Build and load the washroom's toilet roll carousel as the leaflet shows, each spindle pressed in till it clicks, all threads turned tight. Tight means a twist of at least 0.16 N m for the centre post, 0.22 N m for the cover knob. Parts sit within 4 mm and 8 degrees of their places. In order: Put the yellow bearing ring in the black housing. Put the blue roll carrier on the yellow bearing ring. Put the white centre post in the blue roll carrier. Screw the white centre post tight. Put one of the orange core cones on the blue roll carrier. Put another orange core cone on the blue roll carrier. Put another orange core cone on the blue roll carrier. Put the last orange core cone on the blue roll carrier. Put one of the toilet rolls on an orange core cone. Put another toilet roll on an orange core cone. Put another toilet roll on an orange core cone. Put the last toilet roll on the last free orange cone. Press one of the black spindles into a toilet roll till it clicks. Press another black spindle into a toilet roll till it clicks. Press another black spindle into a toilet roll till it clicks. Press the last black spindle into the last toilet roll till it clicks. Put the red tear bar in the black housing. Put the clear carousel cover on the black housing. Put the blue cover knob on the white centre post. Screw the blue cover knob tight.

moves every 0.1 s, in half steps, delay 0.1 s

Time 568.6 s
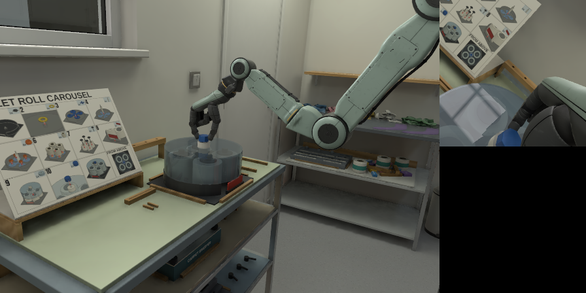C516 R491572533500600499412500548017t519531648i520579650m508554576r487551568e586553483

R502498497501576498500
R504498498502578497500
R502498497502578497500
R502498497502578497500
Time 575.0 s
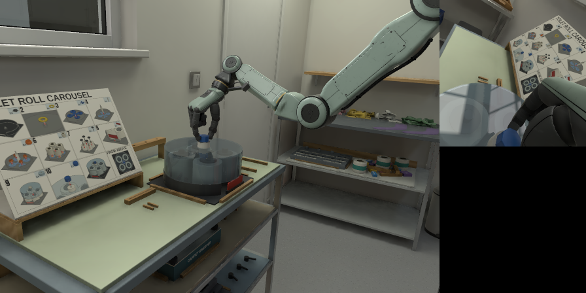C516 R491572533500600499407500463016t519531649i521579650m508553578r487550570e580544498

R503498499500580500500
R501498498501578498500
R501498498503576499500t504519495m500501499r500501499
R503498499503574499500
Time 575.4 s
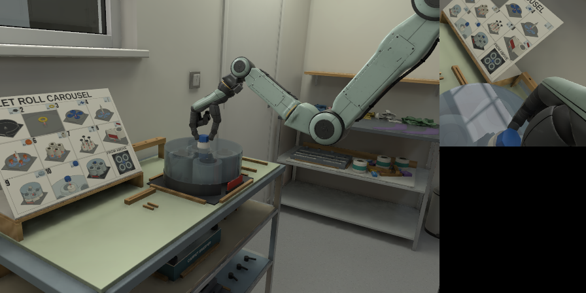C516 R491572533500600499403500522016t519531649i521579651m508554576r487551568e586552488

R501498498501574498500
R501498498501574498500
R501498498501576498500
R501498498502576497500
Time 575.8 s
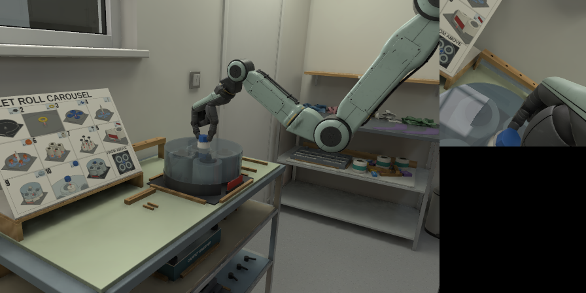C516 R491572533499600499430500572016t520532649i521579651m508554576r487551568e585553481

R501498498502578497500
R501498498501580498500
R499498497501580498500
R499498497499580497500
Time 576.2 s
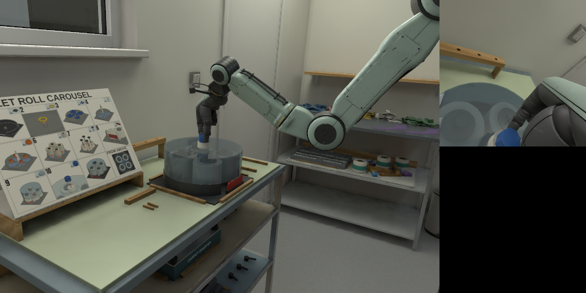C516 R491572533499600500484500599016t520532649i521579651m508554576r487551568e576549477

R499498497499582497500
R499496497500574496500
R499496497500542496500
hold
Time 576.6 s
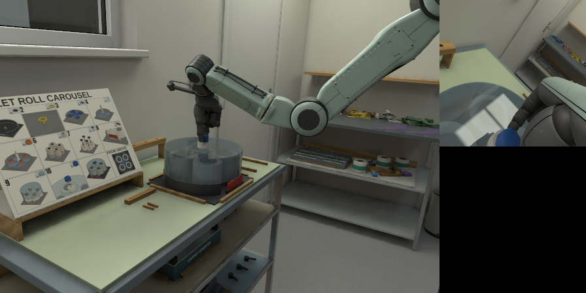C516 R491572533500600501533499594016t520532649i521579651m508554576r487551568e564540478

hold
R501496498
Rt501512497i501487496
Rt500503499i500497499
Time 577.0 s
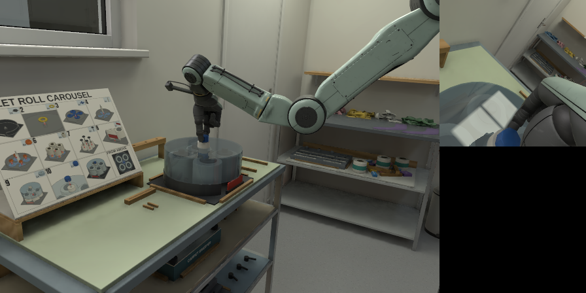C516 R491572533500600501533499594016t520532649i520579651m508554576r487551568e564540478

Rt500499500i500501500
hold
Rt500499500i501500500
Rt500499500
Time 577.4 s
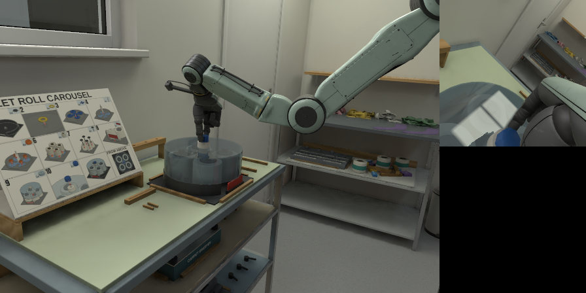C516 R491572533500600500533500594020t520530649i521582651m508554576r487551568e564540478

Rt500496500i500502500
Rt500494500i499506499m500499505r500498504
Rt499496500i498506499m500498509r500497507
Ri499503499m500498509r500497508
Rt500501500m500500507r500499507
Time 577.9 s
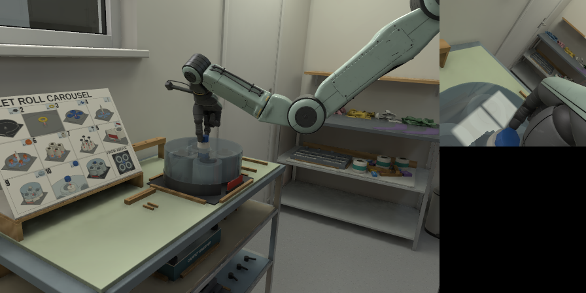C516 R491571532500600500533500594026t520525649i519588650m508553582r487549573e564540478

Rt500501500i500498500m500499504r500500505
R500502500497488501500m500500503
R500502500497456501500m500500502
R502500501500428500500m500501502r500500501
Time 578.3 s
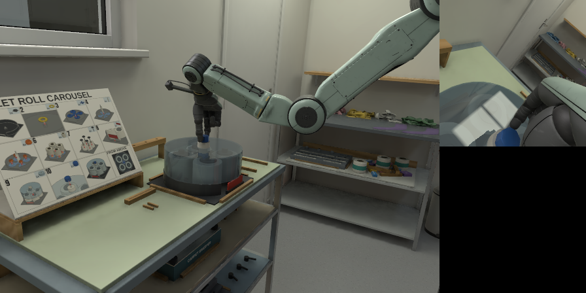C516 R491572532500600499525501597025t520526649i519587650m508552588r487548579e567543478

R503498499502420501500
R503500499499420502500
R500502500499420502500
R499500502499422502500
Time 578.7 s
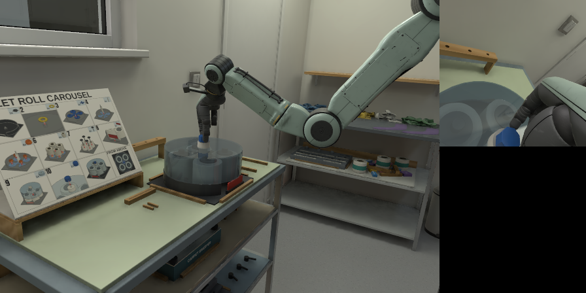C516 R491572532501600499465501594025t520526649i520586650m508552589r487548580e580551478

R500500500499422502500
R502500501499424502500
R502500501499426502500
R500500500499426502500
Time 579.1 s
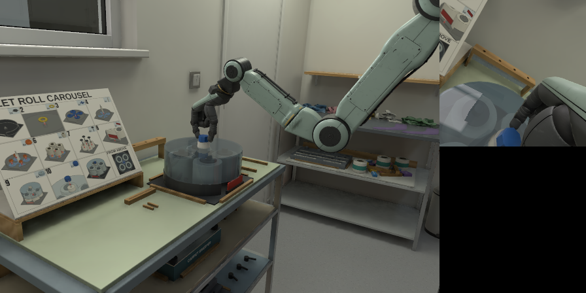C516 R491572532501600500419501558025t520526649i520586650m508553589r487548580e586553483

R499500502499426502500
R499500502497424501500
R500500500497424501500
R501500503497422501500
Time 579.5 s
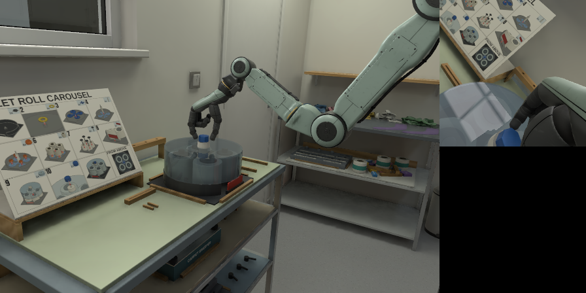C516 R491572532501600500400501504025t520526649i520586650m508553589r487548580e584550492

R501500503497420501500
R500500500497420501500
R500500500498418499500
R500498500498420499500
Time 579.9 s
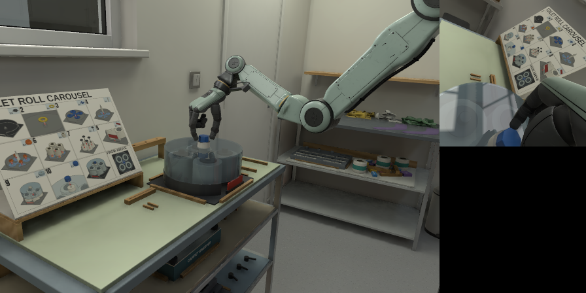C516 R491572532500600500416500445025t520526649i520586650m508553589r487548580e576539503

R500496500498426499500
R500498500498430499500
R500498500499446502500
R500498500500476500500
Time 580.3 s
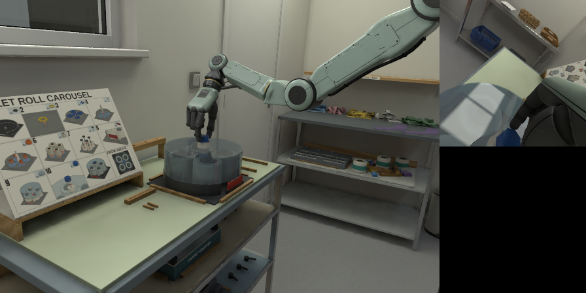C516 R491572533500600499458500409025t520526649i520586650m508553589r487548580e565525510

hold
R501498498500500500500
hold
hold
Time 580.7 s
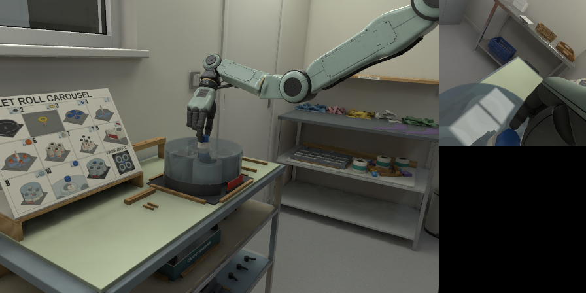C516 R491571532500600499464499407025t520526649i520586650m508553589r487548580e564524510

Rt500503500i500497500
Rt500505500i501495500
hold
Rt500501500i501495500
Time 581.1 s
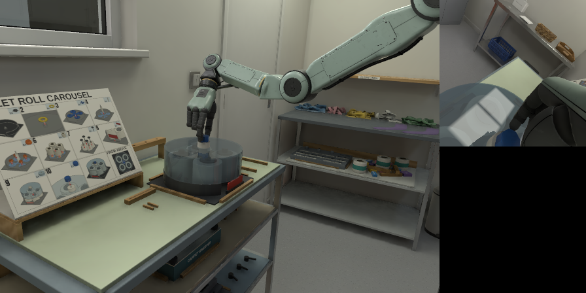C516 R491572532500600499464500407020t520529649i520583650m508553589r487548580e564524510

Rt500499500i500495500
Rt500501500i499500500
Rt500508499i500495499m500500499r500500499
Rt501515497i502488497m500499496r500500496
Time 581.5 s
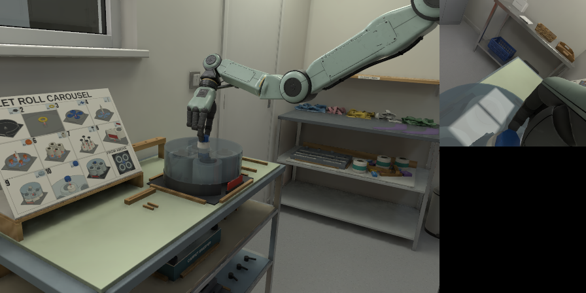C516 R491572532500600499464500407020t519528649i520581650m508553590r487548580e564524510

Rt502519495i503483495
R500500500m500500496r500500496
R500500500500516500500t501518495i502482495m500500496r500500497
R500498500500544500500m500500496r500500497
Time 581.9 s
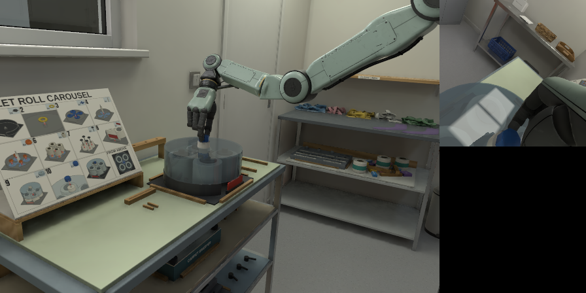C516 R491572533500600499462500408016t520531648i521579650m508552585r487548575e566526510

R500498500500564500500t502518496m500500496r500501497
R500498500500574500500m500500496r500501497
R500498500500578500500
R500498500500580500500m500500497r500501497
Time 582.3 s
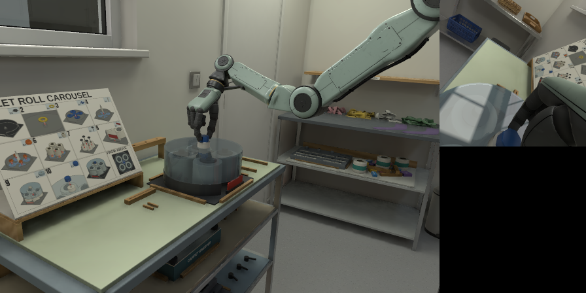C516 R491572532501600499427500431016t519531648i520579650m508552580r487549572e574537505

R500500500502582501500
R500498500502582501500m500501498r500501498
R501498498500578500500
R500498500500576500500m500502498r500502499
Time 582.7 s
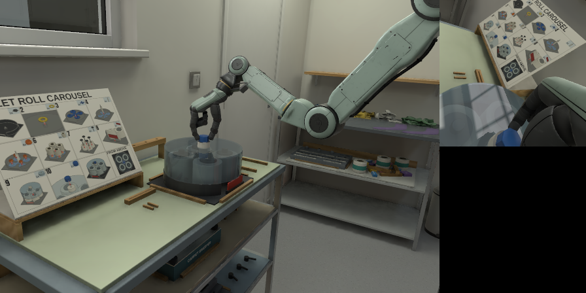C516 R491572532500600499400500495016t519532648i520580650m508553577r487550568e585550491

R500498500501574498500
R501498498501574498500
R501498498501574498500
R500498500501574498500
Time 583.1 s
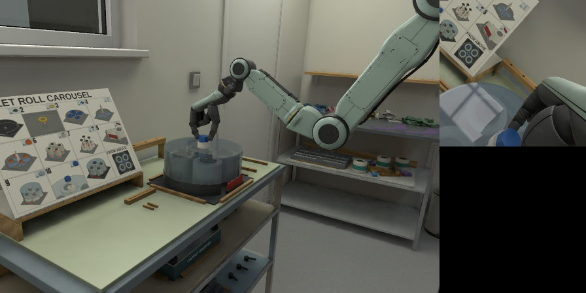C516 R491572532500600499414501550016t519532648i520580650m508554575r487552568e586553483

R501498498501574498500
R501498498503576499500
R503498499501578498500
R503498499501580498500
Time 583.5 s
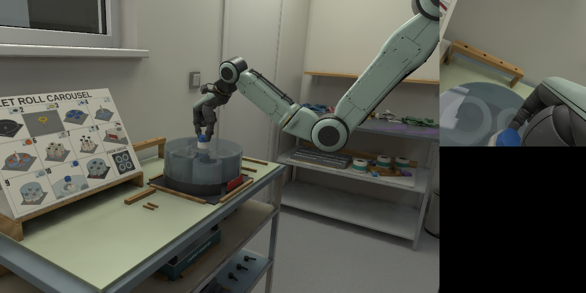C516 R491572533500600499456500590016t520532649i520580650m508554575r487552568e579551478

R500498500501580498500
R501498498499582497500
R501498498499580497500
R501498498501554498500
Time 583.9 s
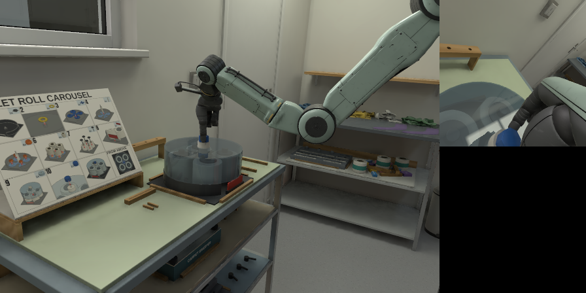C516 R491572533500600499517501598016t520532649i520580650m508554575r487552568e566542478

R501496498501520498500
hold
hold
Rt500510498i502489498
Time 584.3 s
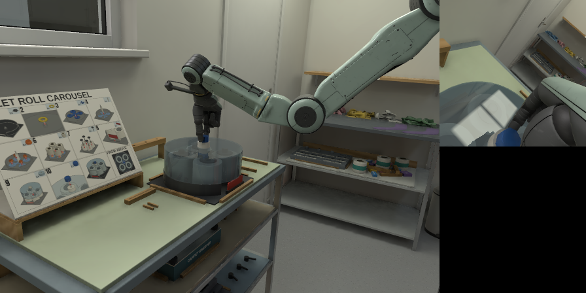C516 R491572533500600500533500594016t520532649i520580650m508554575r487552568e563540479

Rt500502500i500498500
Rt500499500i500501500
hold
Rt500499499i500500499
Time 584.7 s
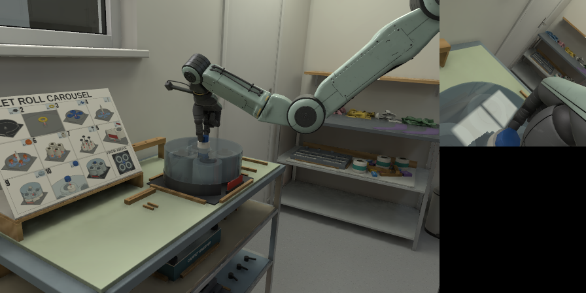C516 R491572533501600500533500594020t520530649i520583650m508554575r487552568e563540479

Rt500499500
Rt500496500i500503500
Ri499504500m500499506r500498505
Ri499504500m500497509r500499506
Ri500502500m500498509r500499506
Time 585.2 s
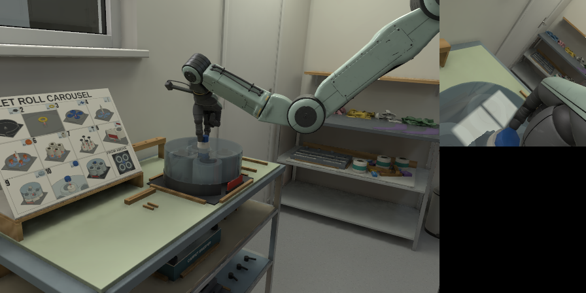C516 R491572532501600500533500594024t520526649i519586650m508553581r487550572e563540479

R500502500i500499500m499500507r500499506
R501504503i500499500m499501505r500498505
R501504503500488500500m500500503r500498504
R500502500500454500500m500500502
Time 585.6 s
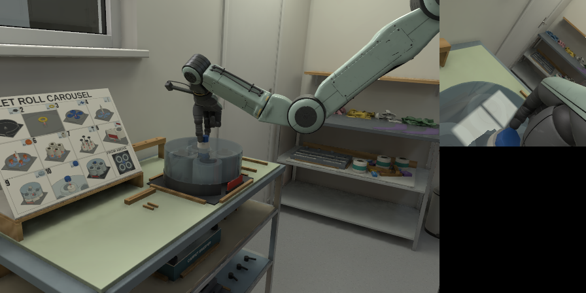C516 R491572533501600500529500596024t520526649i520587650m508552588r487549578e564541479

R501500498499428502500r500500502
R503498499499420502500r500500501
R502498501500418500500
R501500503502418501500m500500501
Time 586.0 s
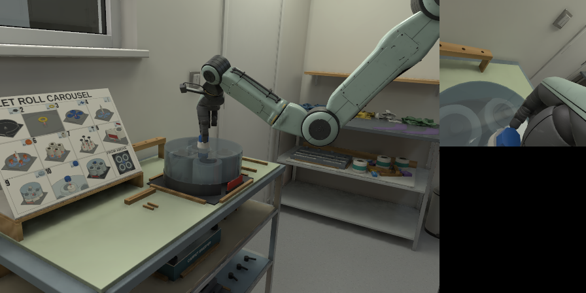C516 R491572532501600499471501596024t520526649i520587650m508552589r487548580e577550478

R499502502501422503500
R500500500499424502500
R502500501497426501500
R502500501499424502500
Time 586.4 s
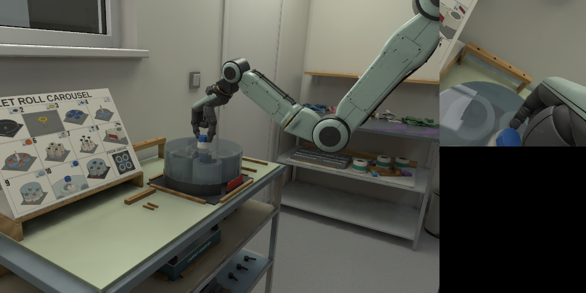C516 R491572533501600500423501563024t520526649i520587650m508552589r487548580e585553482

R502500501499424502500
R500500500497424501500
R499500502497424501500
R499500502497424501500
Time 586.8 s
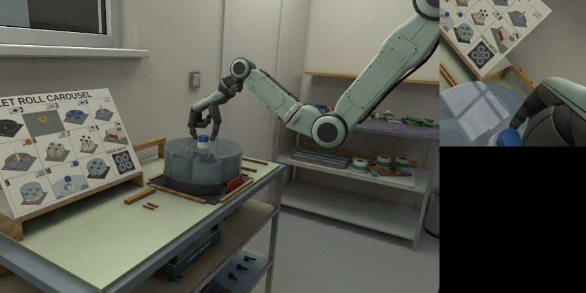C516 R491572533501600501400501510024t520526649i520587650m508552589r487548580e585551490

R501498503497422501500
R502498501497422501500
R500500500497420501500
R500500500498418499500
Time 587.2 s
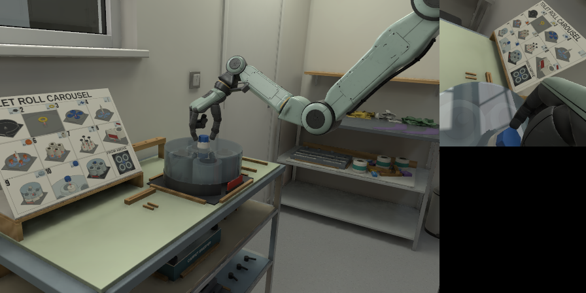C516 R491572533500600500413500451024t520526649i520587650m508552589r487548580e578542500

R499498502498422499500
R499498502498428499500
R500498500500436500500
R501496498499460502500
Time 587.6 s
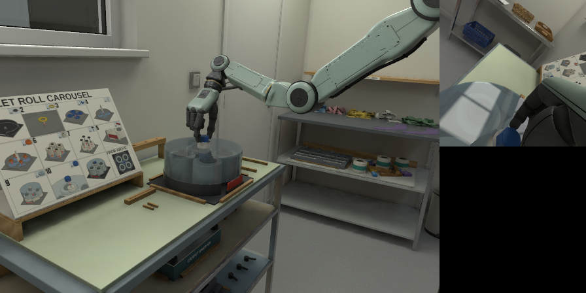C516 R491572533500600500452500412024t520526649i520587650m508552589r487548580e567528509

hold
hold
hold
Rt499502500i500498500
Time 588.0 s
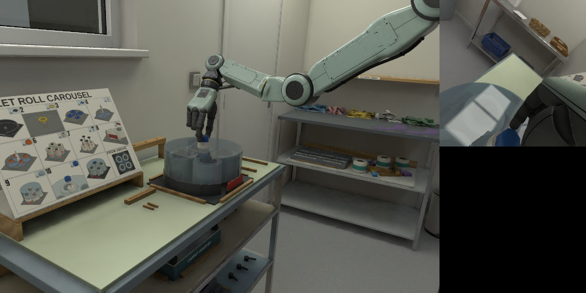C516 R491572533500600500458499409024t520526649i520587650m508552589r487548580e566526510

Rt499505500i500494500
hold
Rt500504500i501494500
Rt500499500i501494500
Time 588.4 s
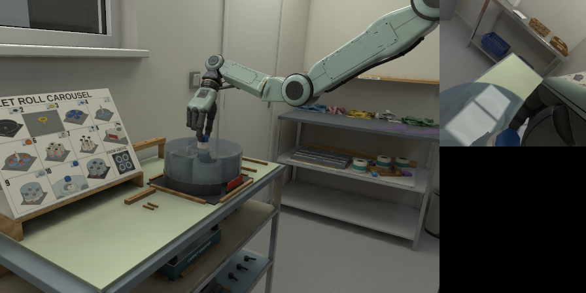C516 R491572533500600500457500410018t519530649i520581651m508552589r487548580e566526510

Rt501503499i501495499
Rt501511498i501490497m500500497r500500497
Rt502518496i502484495m500500496r500500496
R502500501500504500500t501519495i502484495
R502500501501530498500i503483495m500500496r500500496
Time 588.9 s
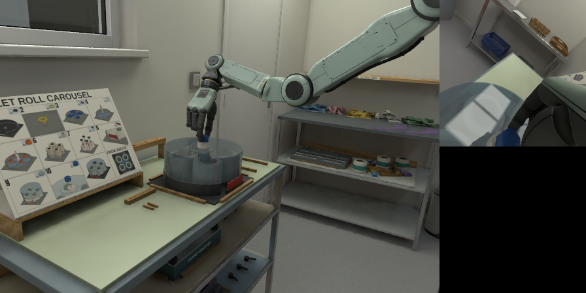C516 R491572533500600500457500410016t519531648i520579650m508552586r487548577e566527509

R500500500501556498500m500500496
R500498500500570500500t502517496m500500496r500500497
R502500501500576500500m500500496r500501497
R502500501502580501500
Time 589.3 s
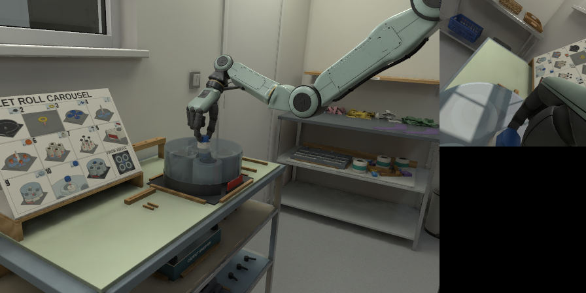C516 R491572533501600500423500436016t519531648i521579650m508552582r487548573e576540503

R500500500502580501500t503517496m500500496r500501497
R500500500500580500500
R501500498500578500500m500501497r500501497
R501500498503576499500
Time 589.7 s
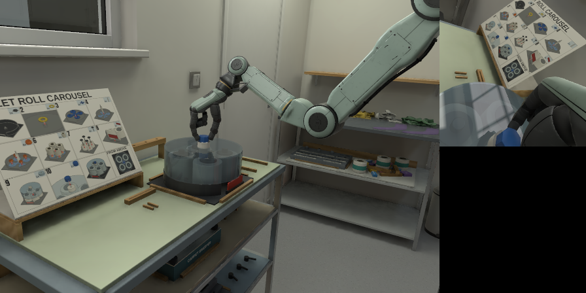C516 R491572533500600499400500493016t519531648i521579650m508552577r487550569e585550492

R500500500503576499500
R500500500501576498500m500501499r500501499
R501498498501574498500
R501500498501574498500
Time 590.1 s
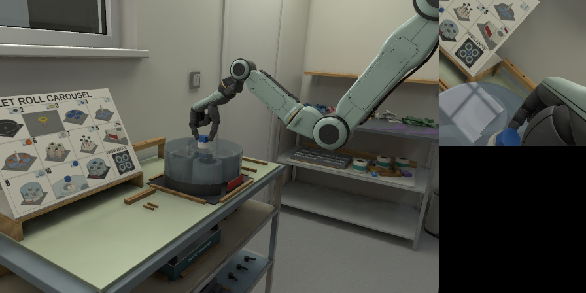C516 R491572533500600499413501550016t519531648i521580650m508554576r487551567e586553483

R501500498501576498500
R501498498501576498500
R498498499501576498500
R498500499502580497500
